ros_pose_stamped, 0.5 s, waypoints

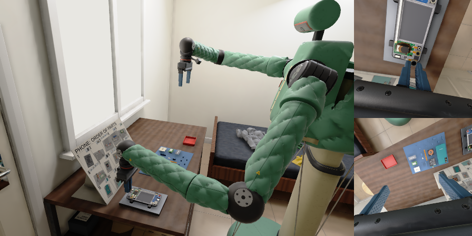R 681 81 504, 0 0 -100, 0 100 0, 110. L 732 571 71, 0 0 -100, -14 99 0, 12. Camera 262 1160 720, 36 -86 -36, -91 -41 6
right_pose: {position: {x: 0.6807, y: 0.0812, z: 0.5041}, orientation: {x: 0.000, y: -1.000, z: 0.001, w: 0.001}}
right_gripper: {position: 0.1100}
left_pose: {position: {x: 0.7325, y: 0.5714, z: 0.0713}, orientation: {x: -0.071, y: 0.997, z: 0.000, w: 0.000}}
left_gripper: {position: 0.0119}

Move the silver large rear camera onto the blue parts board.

right_pose: {position: {x: 0.6810, y: 0.0812, z: 0.5040}, orientation: {x: 0.000, y: -1.000, z: 0.001, w: 0.001}}
left_pose: {position: {x: 0.7039, y: 0.3805, z: 0.0747}, orientation: {x: -0.063, y: 0.998, z: 0.001, w: 0.000}}
left_gripper: {position: 0.0000}
